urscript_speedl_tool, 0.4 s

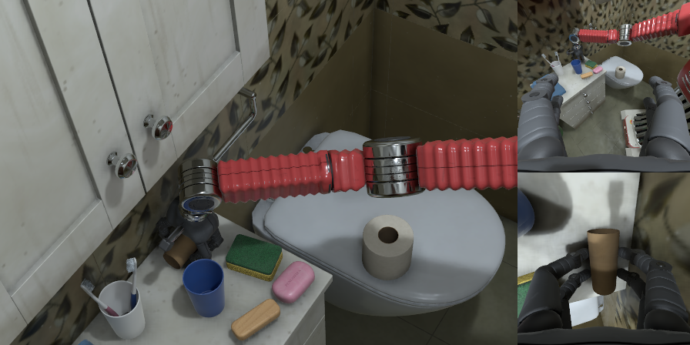R -241 1381 913, -23 96 15, -79 -28 54, 39, tips 18 -27 146, 18 28 146, -18 28 146, -18 -28 146. L 101 1009 369, -17 43 89, 99 5 16, 126, tips 18 74 147, 18 -74 147, -18 -74 147, -18 74 147. Camera 1614, -6 79 61, 100 7 0

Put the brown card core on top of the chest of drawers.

speedl(in_tool([-0.001, 0.001, -0.002, 0.00, 0.00, 0.00]), a=5) # right
rq_move(169) # right
set_thumb([0.000, -0.011, 0.002]) # right
set_index([0.000, 0.011, 0.000]) # right
set_middle([0.000, 0.011, 0.000]) # right
set_ring([0.000, -0.012, 0.002]) # right
speedl(in_tool([0.000, 0.000, 0.000, 0.00, 0.00, 0.00]), a=5) # left
rq_move(0) # left
set_thumb([0.000, 0.000, 0.000]) # left
set_index([0.000, 0.000, 0.000]) # left
set_middle([0.000, 0.000, 0.000]) # left
set_ring([0.000, 0.000, 0.000]) # left
